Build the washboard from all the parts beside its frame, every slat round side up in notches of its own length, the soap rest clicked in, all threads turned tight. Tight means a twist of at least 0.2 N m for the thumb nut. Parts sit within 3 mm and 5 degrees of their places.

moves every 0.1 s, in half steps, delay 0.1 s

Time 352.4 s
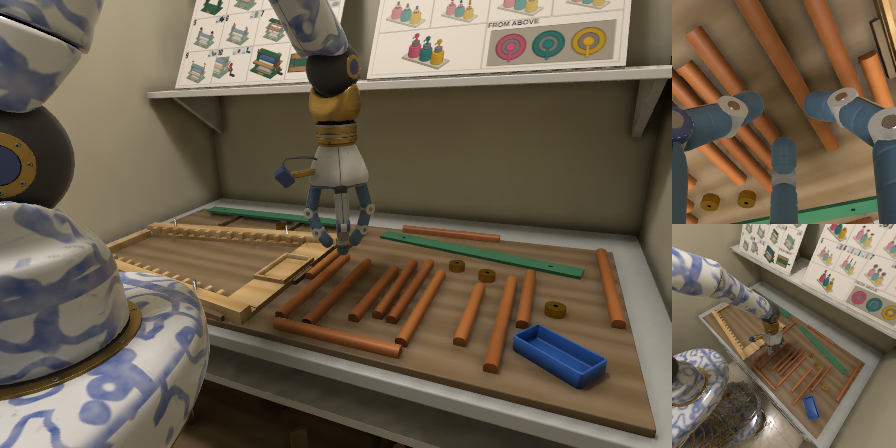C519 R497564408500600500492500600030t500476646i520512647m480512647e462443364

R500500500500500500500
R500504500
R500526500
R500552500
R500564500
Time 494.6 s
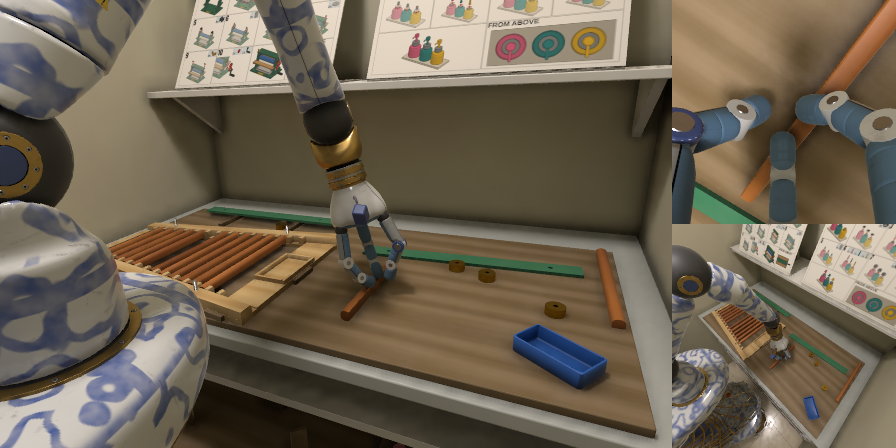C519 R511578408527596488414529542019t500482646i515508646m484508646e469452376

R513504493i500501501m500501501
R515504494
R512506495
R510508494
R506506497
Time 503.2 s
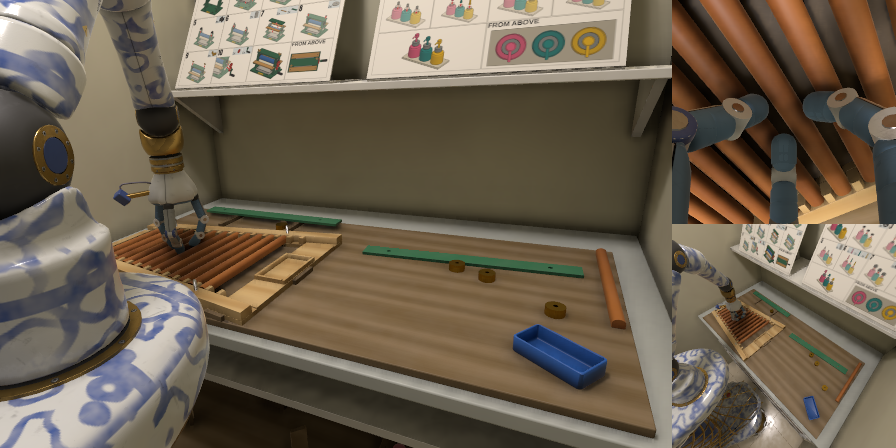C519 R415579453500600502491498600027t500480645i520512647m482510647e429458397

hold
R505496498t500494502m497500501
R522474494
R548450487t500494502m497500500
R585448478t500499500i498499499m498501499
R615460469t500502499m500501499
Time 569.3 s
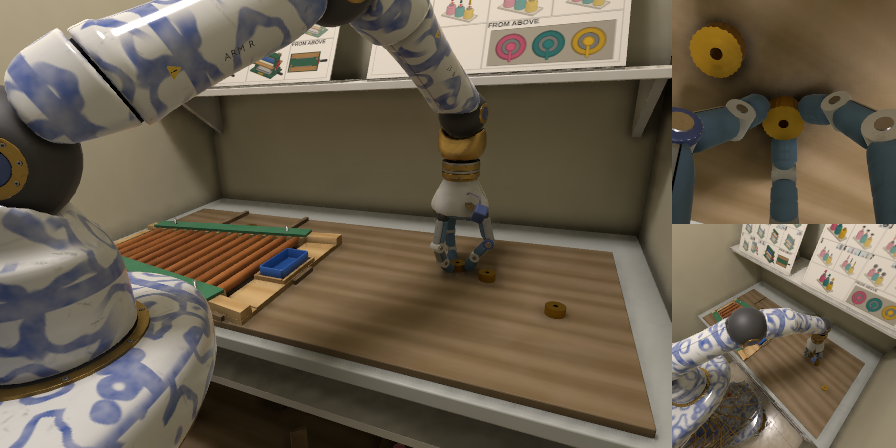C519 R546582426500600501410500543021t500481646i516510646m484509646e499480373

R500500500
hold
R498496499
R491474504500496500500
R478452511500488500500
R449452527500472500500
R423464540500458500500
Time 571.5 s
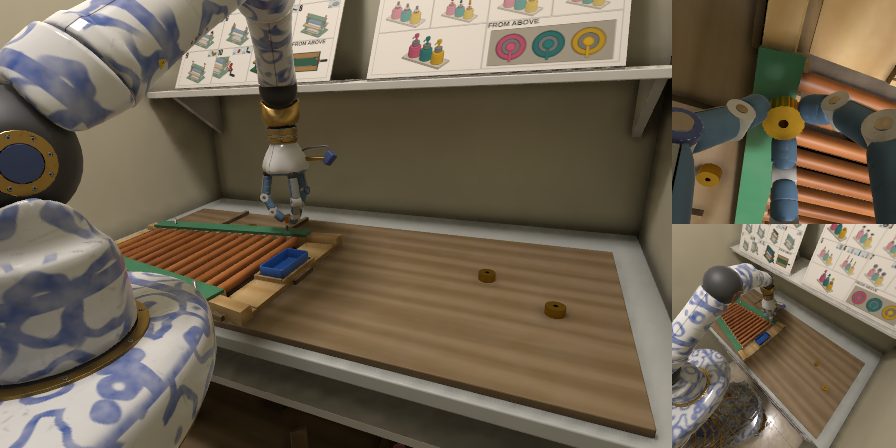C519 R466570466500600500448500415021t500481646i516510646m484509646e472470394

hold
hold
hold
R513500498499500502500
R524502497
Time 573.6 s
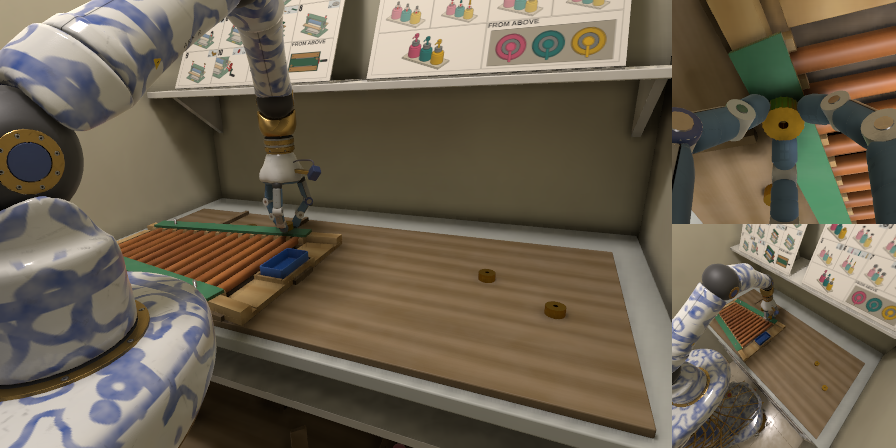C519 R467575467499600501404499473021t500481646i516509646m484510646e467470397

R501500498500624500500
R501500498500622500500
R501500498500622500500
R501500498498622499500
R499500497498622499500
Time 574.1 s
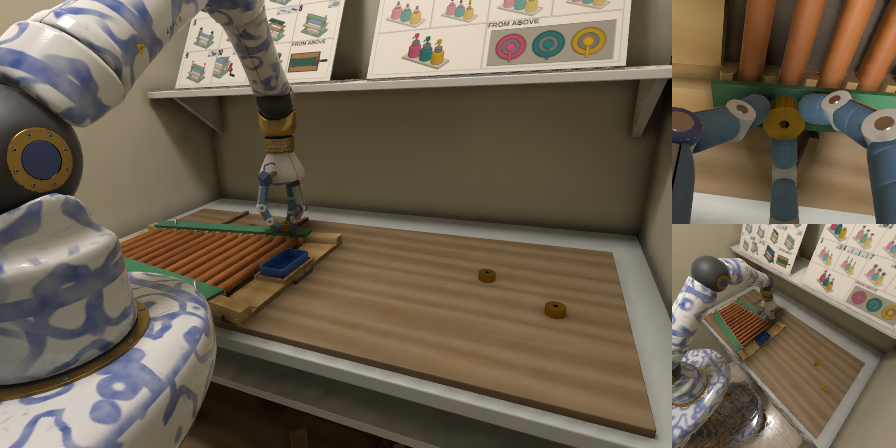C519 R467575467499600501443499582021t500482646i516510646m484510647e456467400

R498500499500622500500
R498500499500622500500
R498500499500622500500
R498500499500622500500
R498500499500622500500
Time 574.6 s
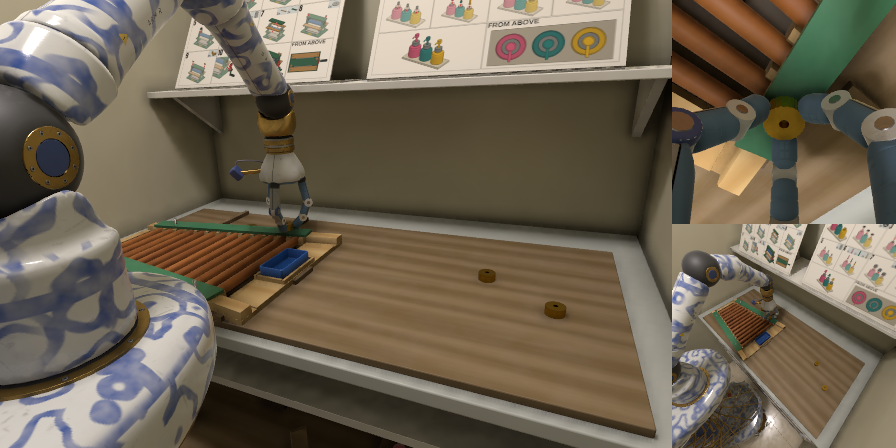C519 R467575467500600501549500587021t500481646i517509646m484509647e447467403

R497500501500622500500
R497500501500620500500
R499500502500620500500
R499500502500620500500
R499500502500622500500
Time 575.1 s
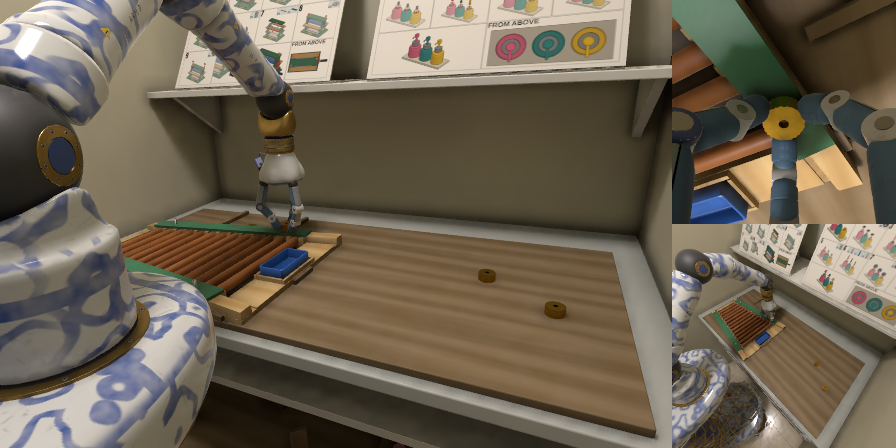C519 R467575467499600500600501494021t500481646i516509646m484509647e439469405

R499500502500622500500
R499500502500622500500
R499500502498622499500t500505498i494497498m505494497
R499500502498622499500t500502499i498499499m502498499
R500500500501614498500t500499500i501500500m499500500
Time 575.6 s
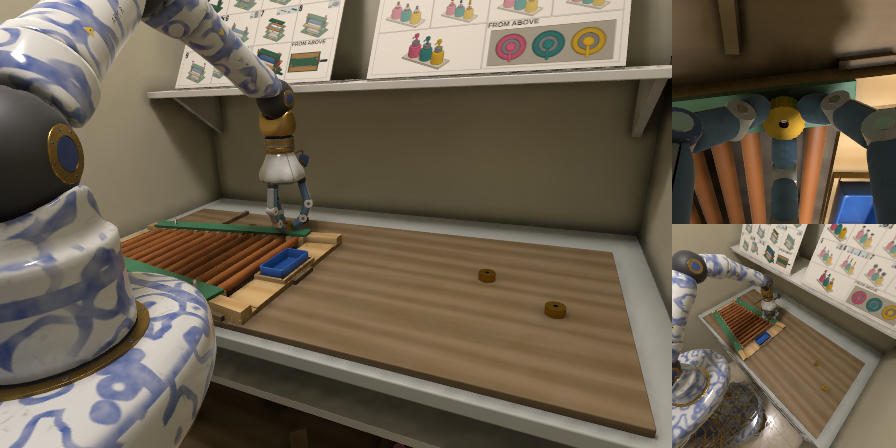C519 R466575467499600500539500408021t500481646i516510647m484510647e430472408

R500500500501572498500t500498500i501500500m499500500
R502502501500528500500t500498500i502500500m498500500
R502502501t500498500i502501500m498501500
Rt500499500
Ri500501500
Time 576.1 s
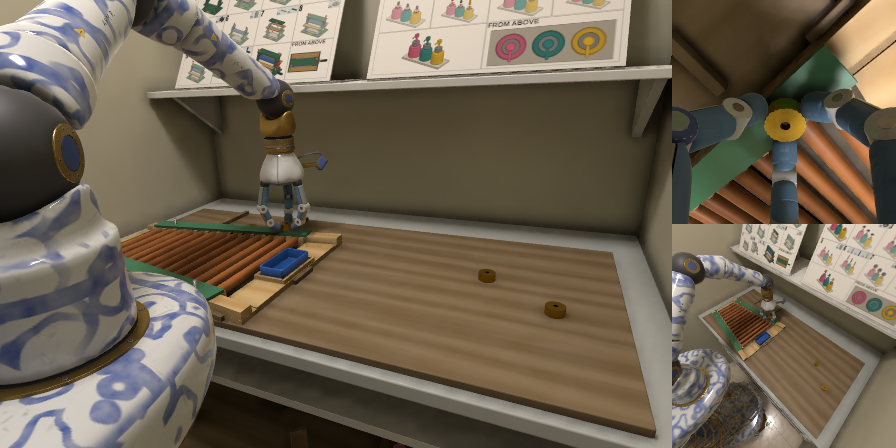C519 R467575468499600500496500400027t500478646i519511647m481511647e428473408

Rm498501500
R501500498500474500500t500499500i500501500m499500499
R500498500500430500500
R500498500500398500500i501500500
R500498500500388500500
R500500500500388500500
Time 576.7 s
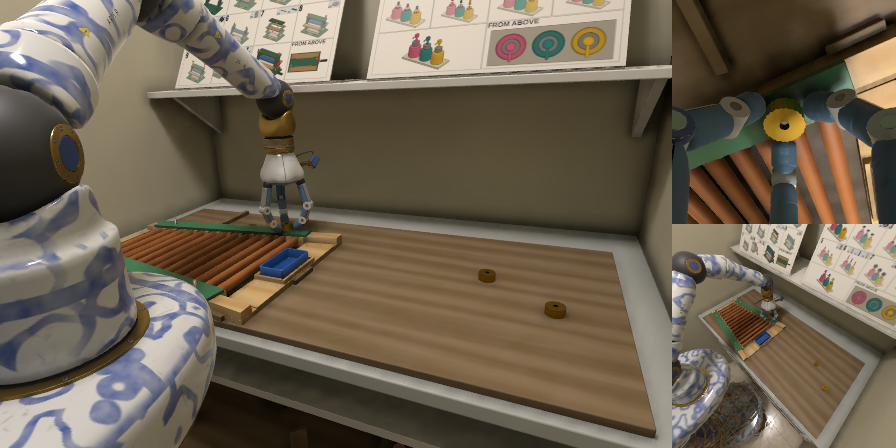C519 R467575468499600500538501408029t500478646i519512647m480511647e431472407

R500500500500386500500
R500498500499386502500
R501498498499386502500
R501500498501388503500
R500500500502388501500
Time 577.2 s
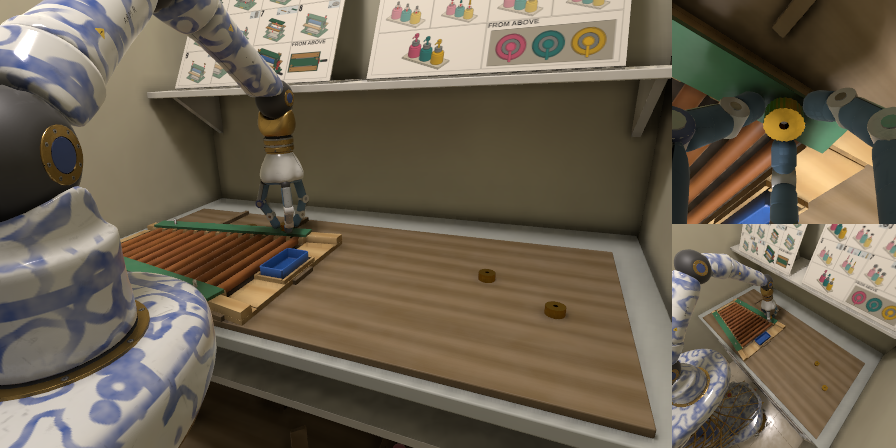C519 R467575467500600500600500497029t500478646i520511647m480511646e441468405

R500498500502388501500
R501498498500386500500
R501500498500386500500
R500500500499388502500
R500498500499386502500
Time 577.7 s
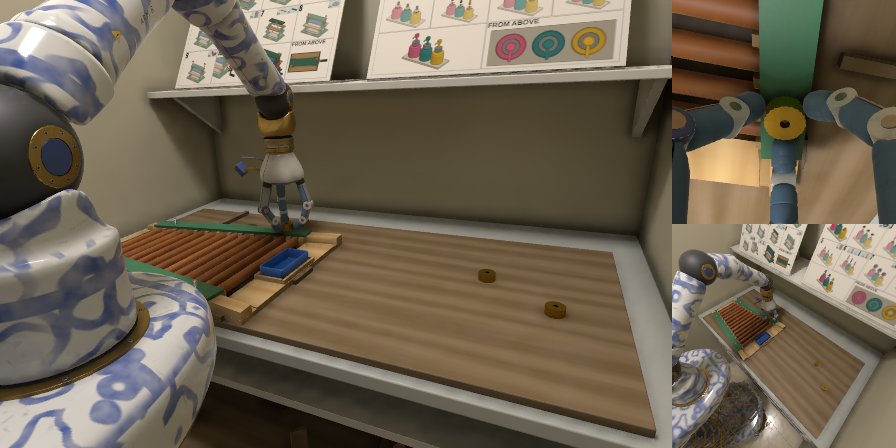C519 R467575467500600500553500585029t500478646i520511647m480511646e449467402

R500498500500386500500
R500500500502388501500
R500500500499388502500
R503500499499386502500
R501500498500386500500
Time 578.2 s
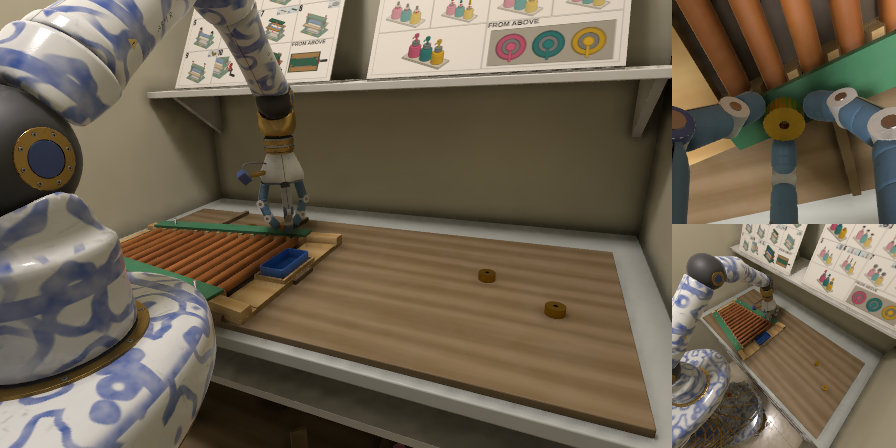C519 R467575467499600500454500589029t500478646i520511647m480511646e458468400

R500500500502386501500
R500500500502386501500
R502498501500388500500
R500498500500388500500
R500500500500388500500
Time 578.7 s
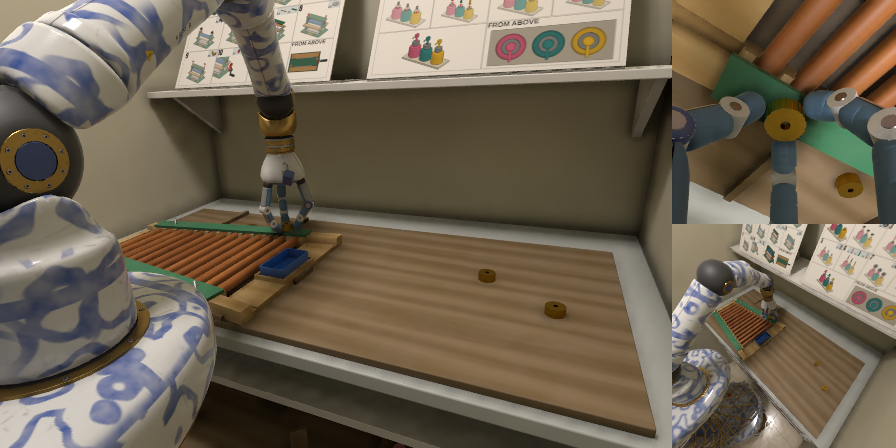C519 R467575467500600500401499515029t500478646i520511647m480511646e464469398

R500500500499386502500
R500500500500386500500t500504500i495497500m504498500
R500500500502386501500
R500500500502412501500t500504500m504498500
R501500498500456500500t500504501i499499500m499500500
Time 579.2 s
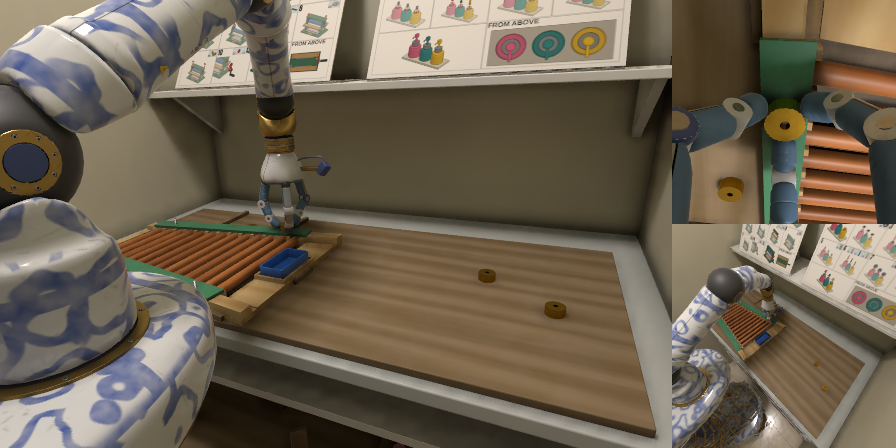C519 R467575467500600500437500422024t500480646i518510647m482510647e472473396

Rt500501500i497498499m502499499
Rt500503498i493496497m507497497
Rt500505497i491495496m510495496
Rt500504498i493496497m508496497
R500498500500508500500m507497497
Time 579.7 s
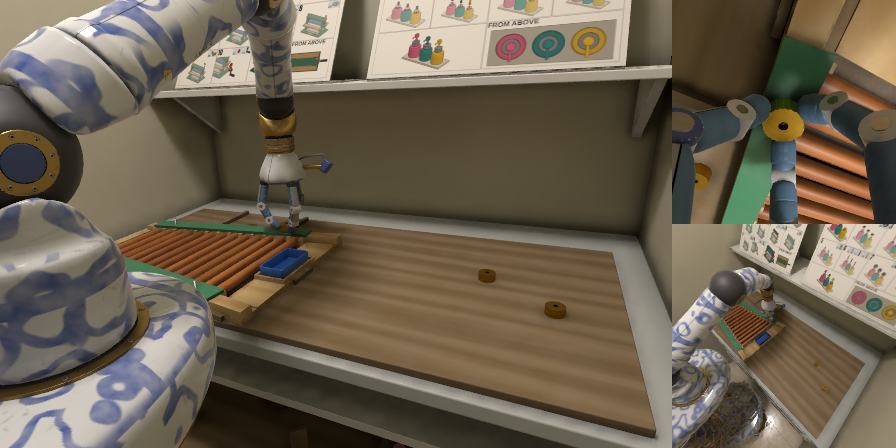C519 R467575467500600500453500412021t500482646i516509647m483509647e473474396

R500498500500550500500i494497497
R500500500500596500500
R500500500500616500500
R500498500500622500500t500505498i491497496m507495497
R500498500498622499500i490497496m507494497
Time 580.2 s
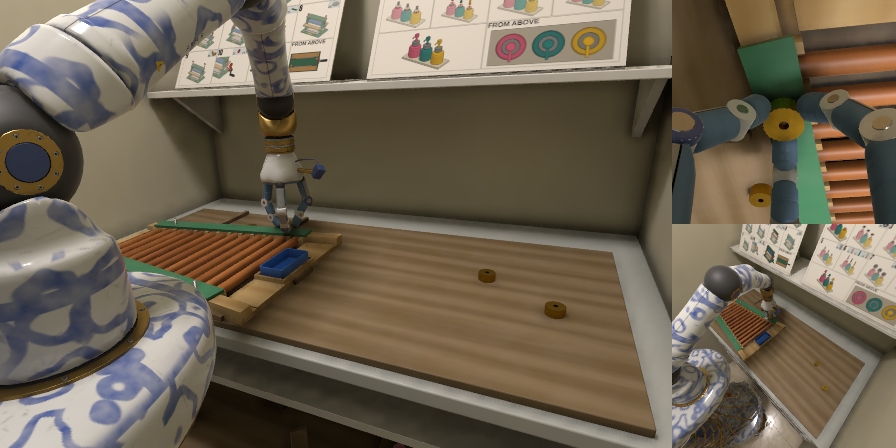C519 R467575467499600500408499461021t500482646i517509647m484510646e469471397

R500498500498622499500t500506497m507493496
R500500500500622500500
R500500500500622500500
R500498500498622499500i490497496
R502498501499620497500
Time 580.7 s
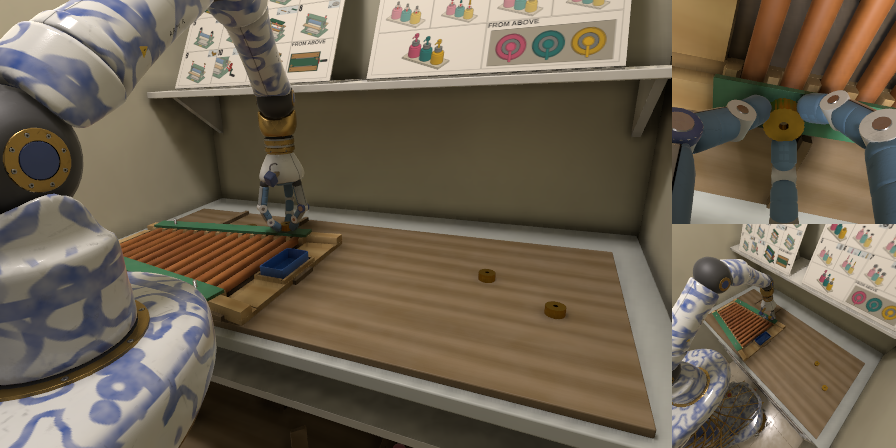C519 R467575467499600500425499566021t500482646i516509647m483510646e461468399

R500498500499622497500
R500498500500622500500
R502500501500622500500
R503498499500622500500
R503498499498622499500
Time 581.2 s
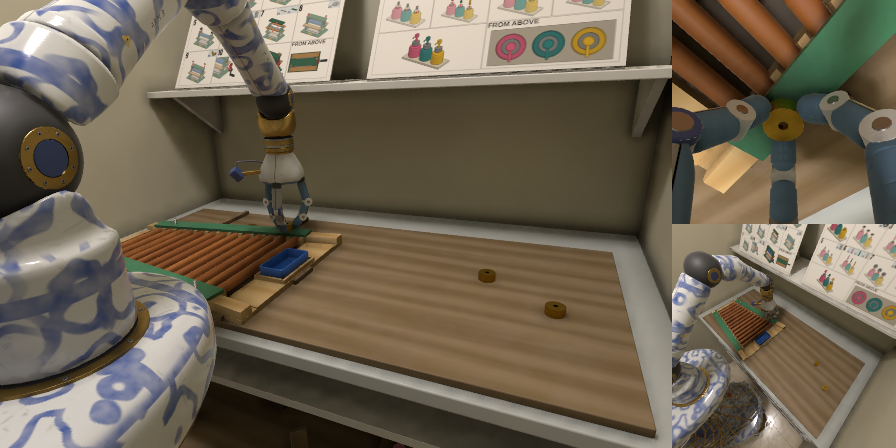C519 R467575467499600500537500593021t500482646i516509647m483509646e450467402

R501500498498622499500
R501500498499622497500
R501498498499622497500
R501498498500622500500
R501500498500622500500
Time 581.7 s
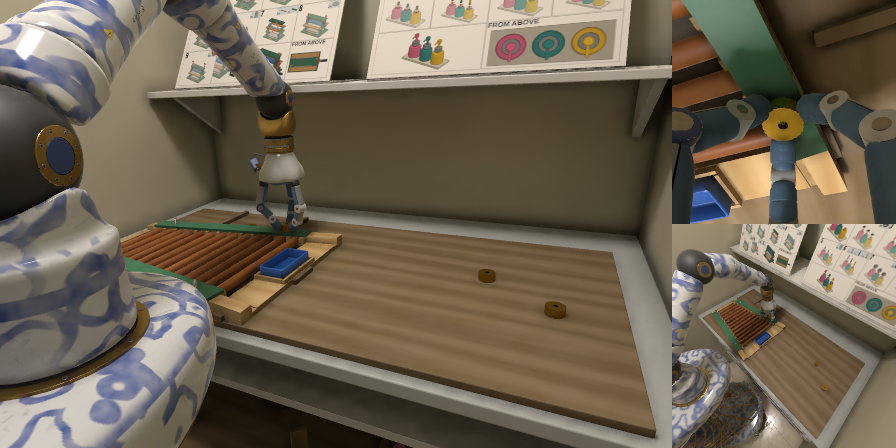C519 R467575468499600500600501507021t500482646i516509647m483509646e441468405

R499498497500620500500
R498498499498620499500
R498500499498622499500
R498500499498622499500t500505498i493498497m506496497
R498498499501622498500t500501499i498499499m502499499
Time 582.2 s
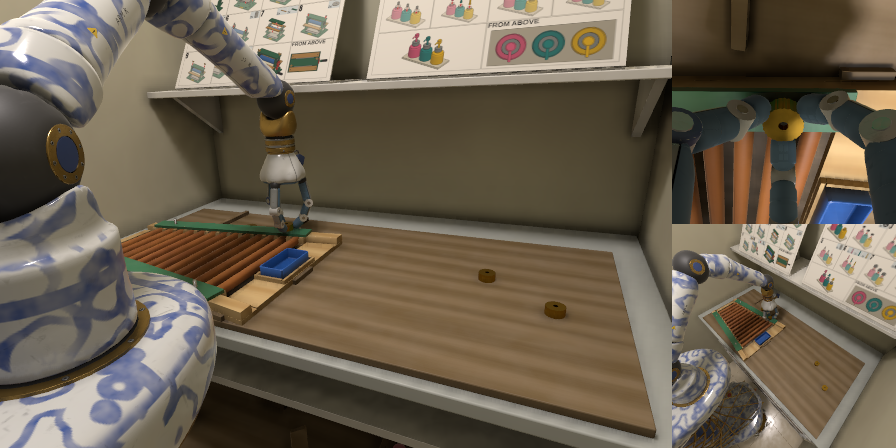C519 R467575467499600500550501414021t500482646i516509647m483509646e433471407

R498498499501614498500t500499500i501500500m499500500
R500498500500574500500t500498500i501501500m499500500
R500500500t500498500i501501500m498500500
Rt500498500i501501500m498500500
Rt500499500
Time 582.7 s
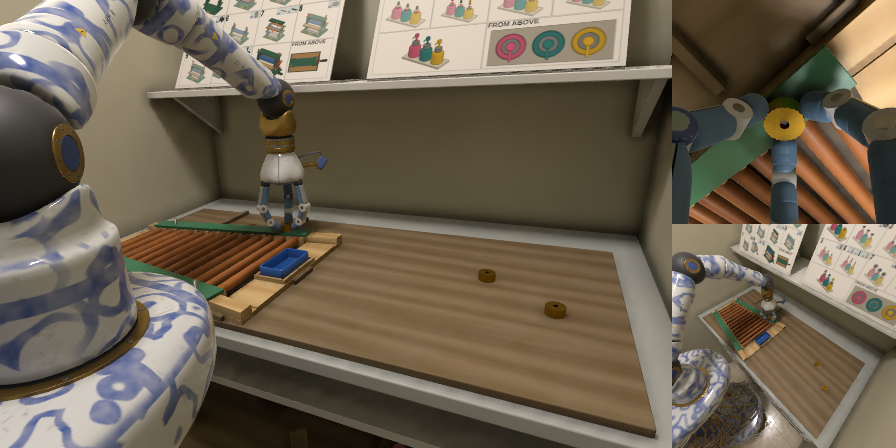C519 R467575467499600500498500400026t500479646i518510647m481511647e429473408

R500500500498492499500
R500500500500450500500i501501500
R500500500500406500500t500499500i501501499
R501498498500382500500m500501500
R500498500500378500500
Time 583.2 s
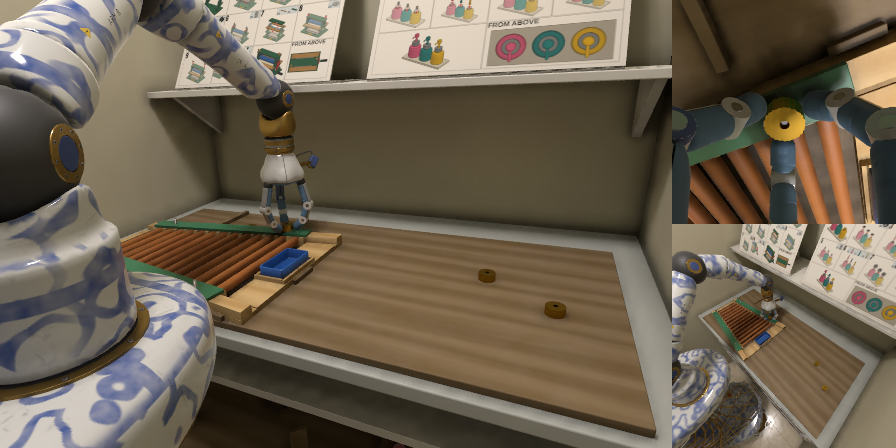C519 R467575467499600500542500409028t500478646i520511647m480511647e431472408

R500500500501378503500
R500498500501378503500
R501498498502378501500t500500501
R501500498500378500500
R500500500500378500500
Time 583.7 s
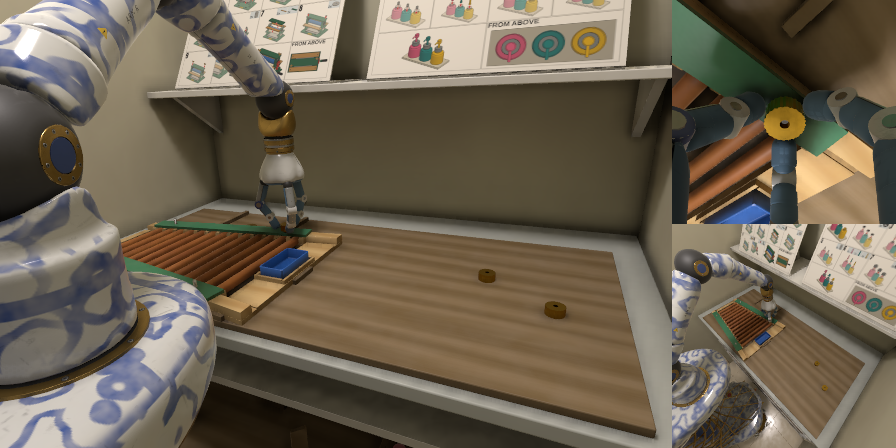C519 R467575467500600500599500510029t500478647i520511646m480511647e441468404

R500500500499378502500
R501500498499378502500
R500498500502380501500
R500500500502378501500
R500500500500378500500
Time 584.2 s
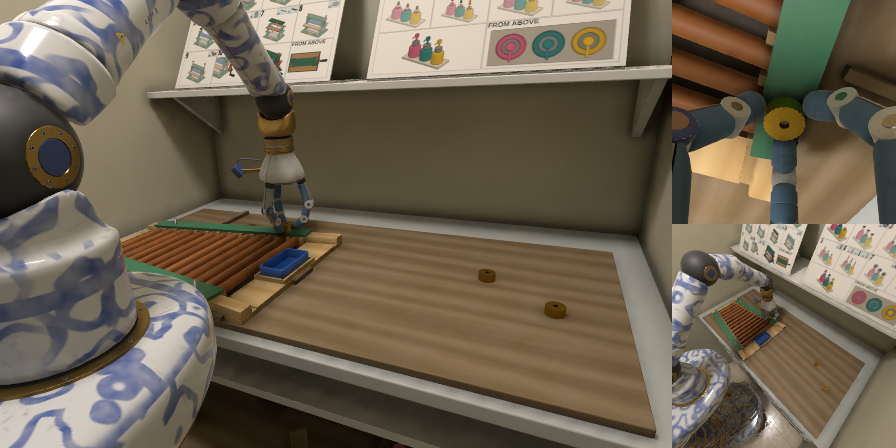C519 R467575467500600501545500589029t500478647i520511646m480511647e449467403

R500500500499378502500
R500498500499380502500
R501498498502380501500
R501500498502380501500
R500500500500378500500
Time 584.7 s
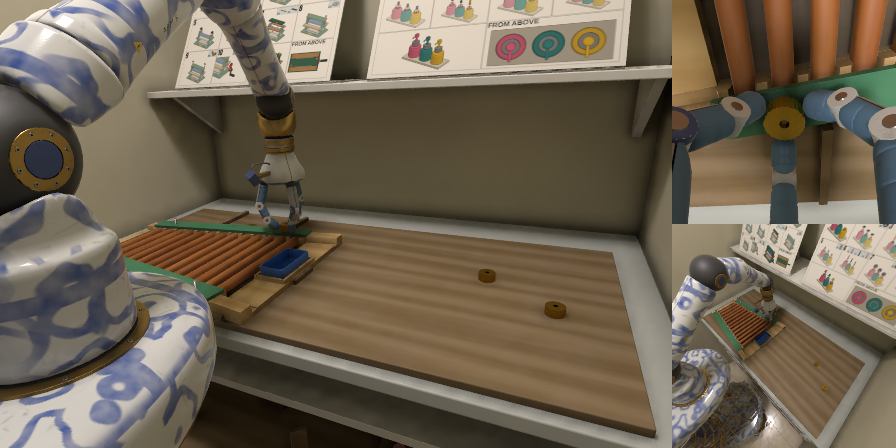C519 R467575467499600501431499572029t500478647i520511646m480511647e460468399

R502500501500378500500
R502500501500378500500
R500500500500378500500
R500500500499378502500
R500500500500380500500t500504500i498499500m503498500
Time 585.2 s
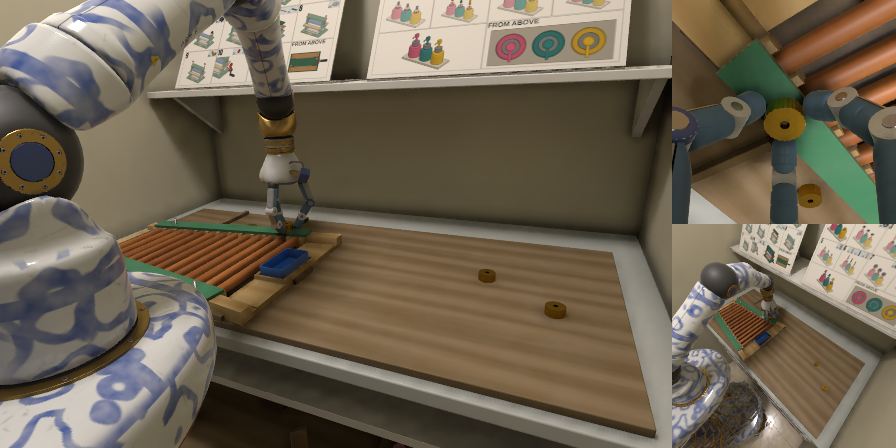C519 R467575467500600500402500480029t500478647i520511646m480511647e466470398

R500500500502380501500t500506500i496498500m504497500
R498500499502388501500t500506500m504497500
R501500498500428500500t500506499i496498500m501500499
R500500500500472500500t500503498i497498498m505498498
Rt500506497i494496497m510496496
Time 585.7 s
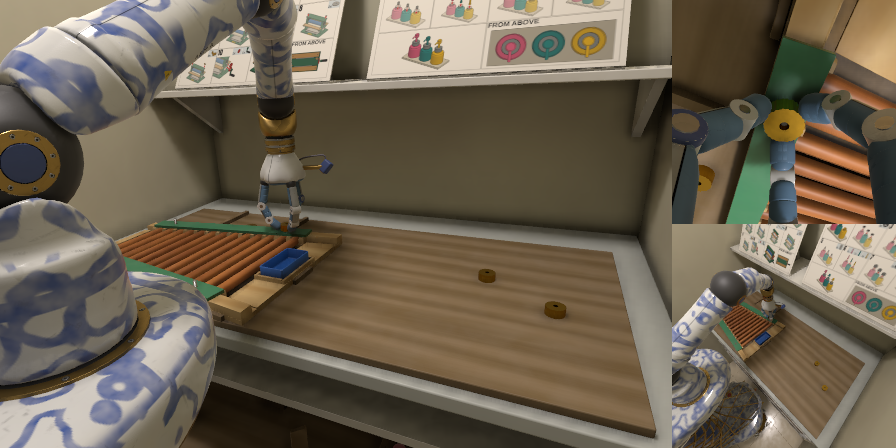C519 R467575467500600500453500412022t500483647i517510647m482510647e474474396

Rt500507496i493496496m511495495
hold
hold
R499498497500550500500
R499498497500598500500
R498498499498620499500
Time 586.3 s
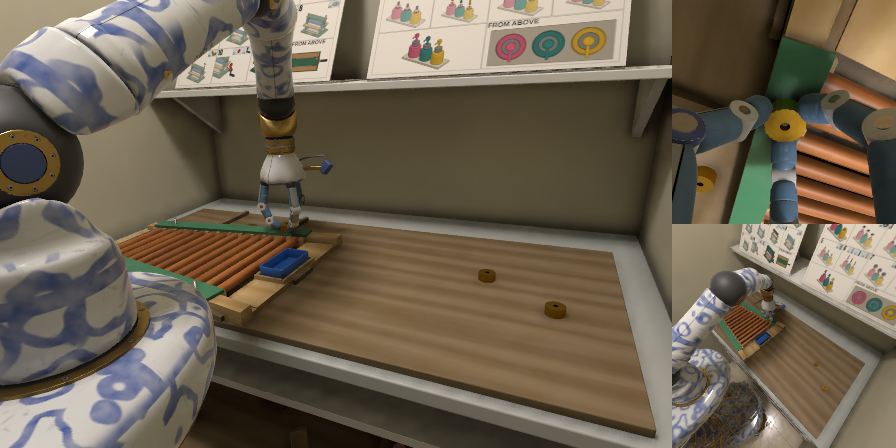C519 R467575467499600500442500419021t500483646i517508646m483510646e473473396

R500498500498622499500i492499497m508495496
R500498500500622500500
R498498499500622500500
R498498499500622500500
R498498499498622499500
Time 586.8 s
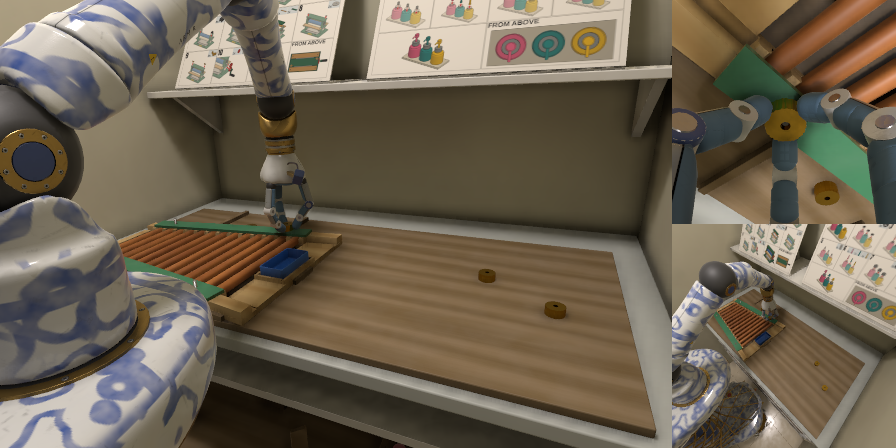C519 R467575467499600500401499516021t500483646i517508646m484510646e465470398

R500498500498622499500
R499498502500622500500i492500497m508493496
R499498502501620498500
R500498500498622499500
R500498500500622500500
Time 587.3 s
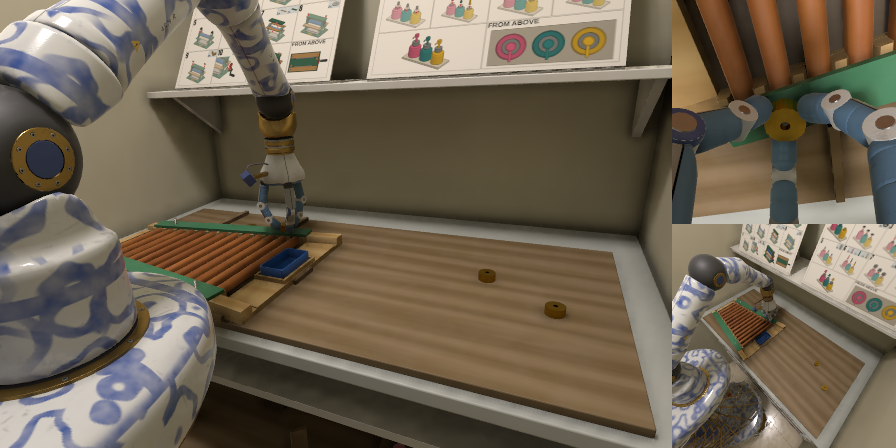C519 R467575467499600500482500598021t500483646i517509646m483509646e454467401

R502498501500622500500
R502498501498622499500
R502500501498622499500
R500500500499622497500
R501498498499622497500
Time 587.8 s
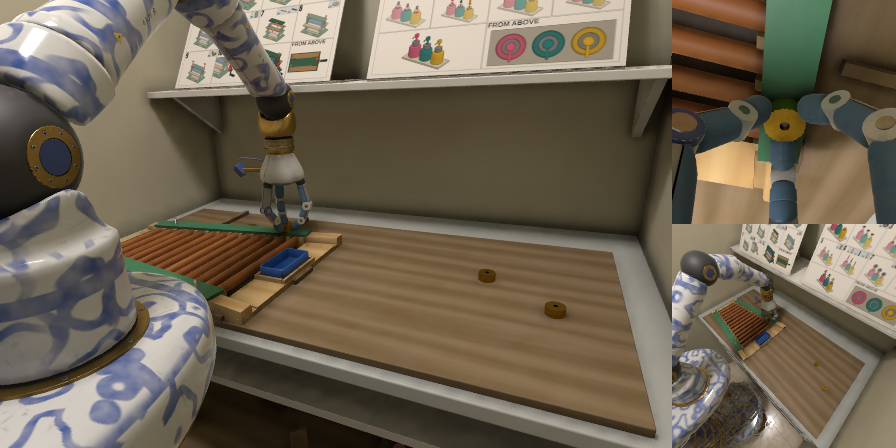C519 R466575467499600500573501568021t500483646i516509646m483509646e447468403

R501498498500622500500
R503500499500622500500
R501500498498622499500
R501498498498622499500
R502500496499622497500
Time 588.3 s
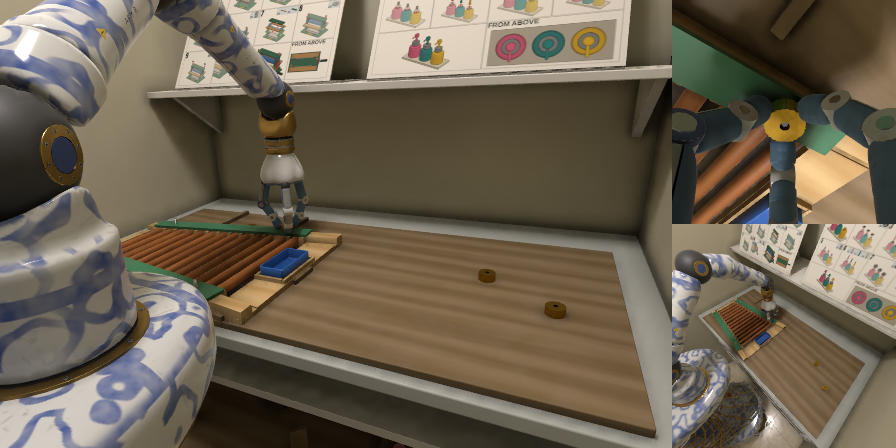C519 R466575468499600500593501463021t500483646i516509646m483509647e438470406

R502500496499622497500t500505498i494500498m507496497
R502498496500622500500t500502499i498500499m502499499
R499500497500614500500t500499500i501500500m500501500
R499500497498572499500t500499500i501501500m499501500
R498500499498526499500t500499500i502502500m498501500
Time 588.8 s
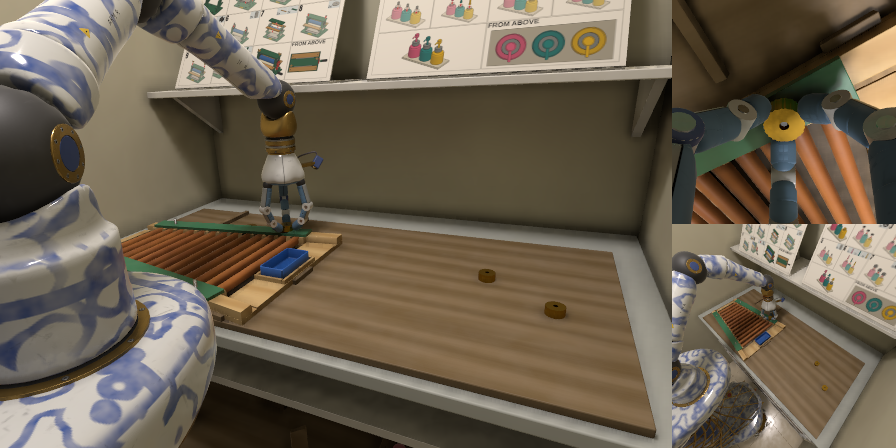C519 R467576468499600500503500400023t500481647i518509646m482510647e429473408

R501500498500504500500t500498500
hold
hold
R500500500500450500500t500499500i499500500
R500500500500400500500t500499500i500500501
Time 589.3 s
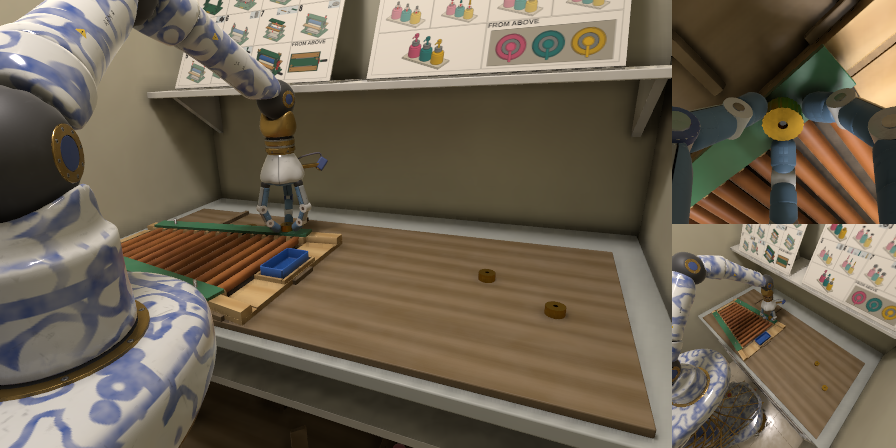C519 R467576467499600500501500400027t500479647i519511646m480511647e430473408

R502498501500378500500t500499500
R500498500500378500500
R500500500501378503500
R500498500501378503500
R500498500502378501500
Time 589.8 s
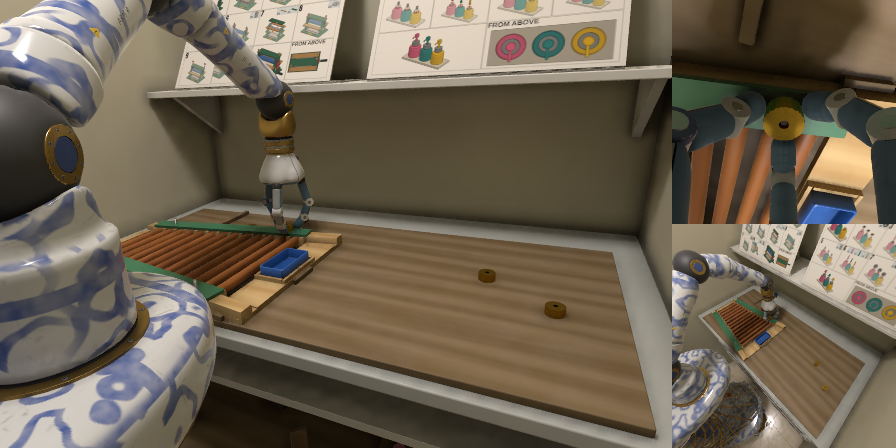C519 R467575467499600500590501456028t500478647i519511647m480511647e438469406

R498500499500378500500m500501500
R500500500500380500500
R500498500502378501500
R501498498501378503500
R501500498499380502500
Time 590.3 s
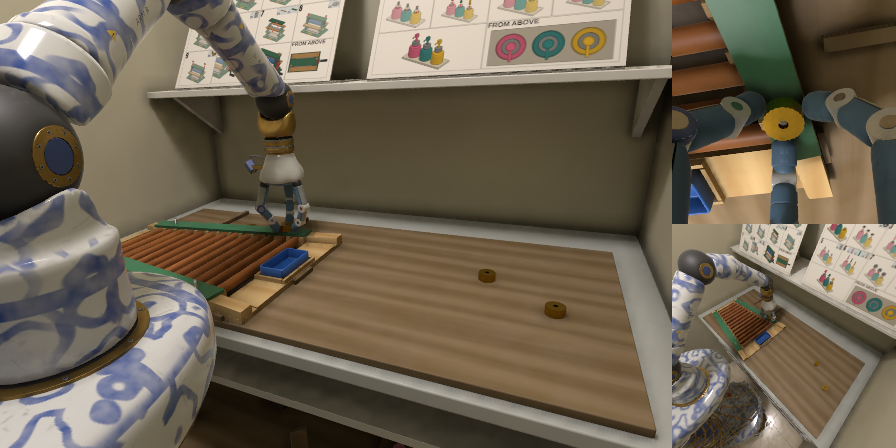C519 R467575467500600500585500552028t500478647i519511647m480512647e445467403

R500500500500380500500
R500500500500378500500
R500498500502378501500
R500500500501378503500
R501500498500378500500
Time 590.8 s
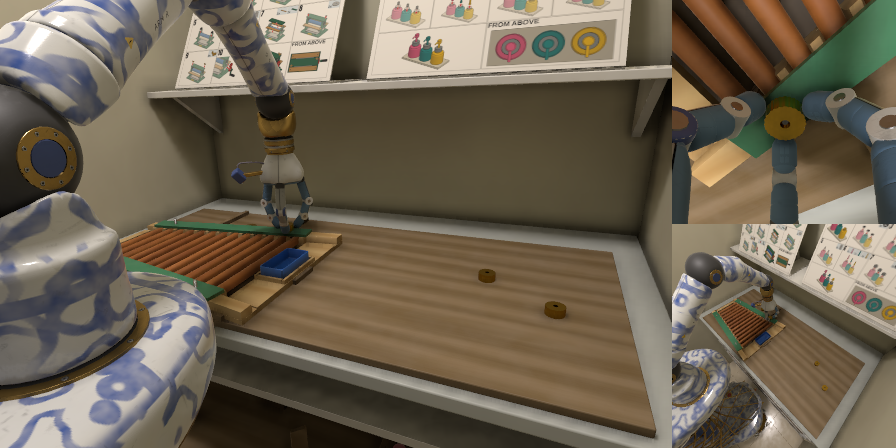C519 R467575467499600501480499598028t500478647i519511647m480512647e456468400

R503500499500380500500
R500500500500378500500
R500500500500378500500
R500500500500378500500
R502500501499378502500
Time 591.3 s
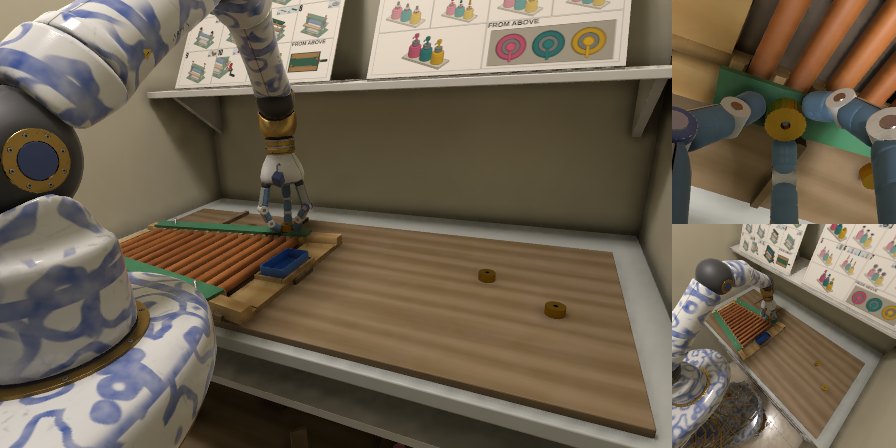C519 R467575467500600500406500535028t500478647i519511647m480512647e463469399

R502500501501380503500
R500498500502380501500t500503500i497498500m503498500
R499500497500380500500t500506500i495497500m505497500
R500500500500386500500
R500500500502428501500t500506500i497499500m501499500
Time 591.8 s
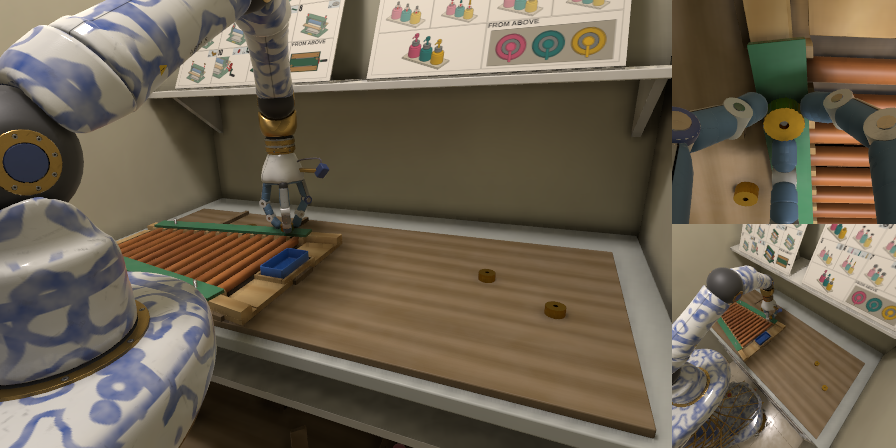C519 R467575467500600500435499424023t500481647i517510647m482510647e473474396

R500500500502472501500t500503498i496497497m505498497
R498500499500496500500t500505497i492495496m510495495
Rt500506496i492495495m511495495
R500498500500510500500i492496496m510496496
R500498500500550500500
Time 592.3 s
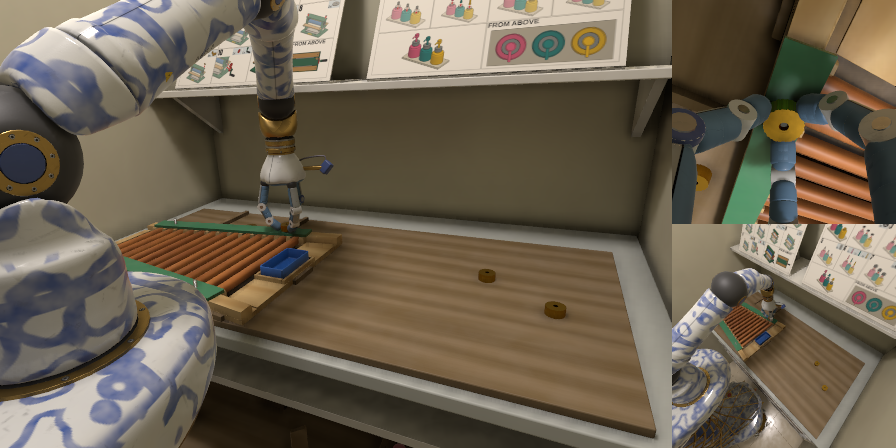C519 R467575467499600500452500412021t500482647i516508646m483509647e474474396

R500498500500594500500
R500498500500618500500
R501498498498622499500
R500498500498622499500i490498496m508494496
R500498500498622499500
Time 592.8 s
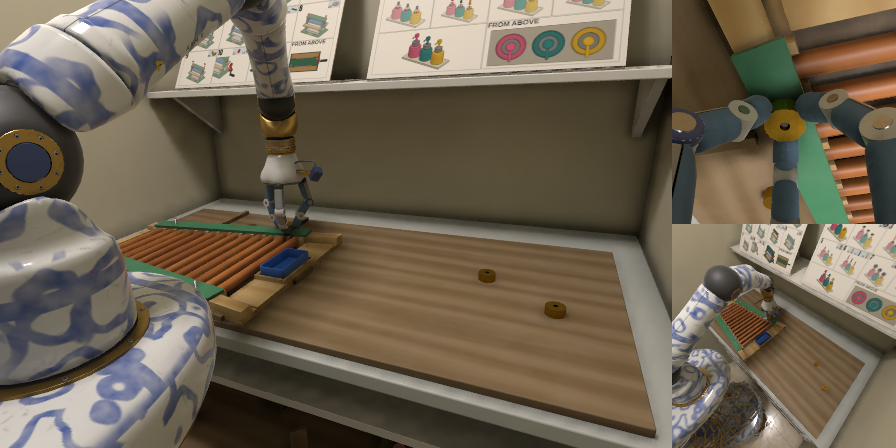C519 R467575467499600500404499472021t500483646i517508646m484511647e468471397

R500498500500622500500
R500498500500622500500
R500498500499622497500
R500498500498622499500
R500498500500622500500
